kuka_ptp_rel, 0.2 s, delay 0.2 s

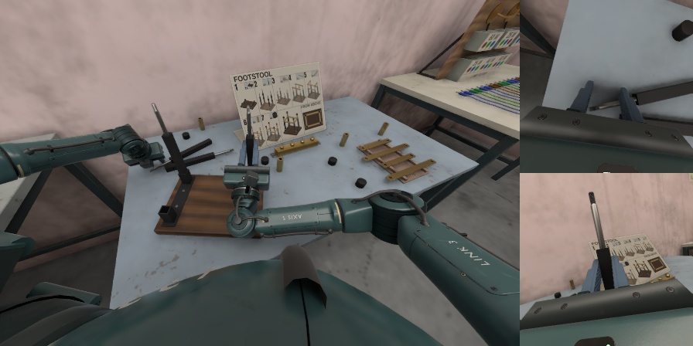R joints 63 0 -104 94 -46 -97 98, 486 107 189, 94 11 33, 11 -99 1, 19. L joints 79 71 -100 88 56 -52 67, 534 505 20, 45 29 -85, 54 -84 0, 46. Torso joints 274. Base. Head 10 46. Camera 109 14 483, 68 12 -72, 17 -98 0

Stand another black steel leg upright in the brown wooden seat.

R: PTP_REL {A1 -0.33, A2 -1.37, A3 0.35, A4 -1.70, A5 -0.11, A6 0.97, A7 0.53}
R: GRIP(44.4)
